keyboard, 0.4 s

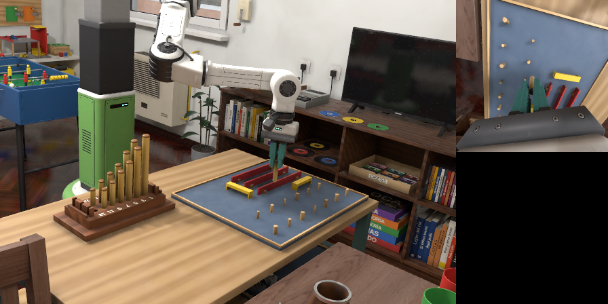R 182 502 1355, 1 100 -1, -95 1 31, 12. Base. Camera 658, 3 33 94, 100 -8 0

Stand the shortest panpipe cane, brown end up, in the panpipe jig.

> a84 r16 s40 x11
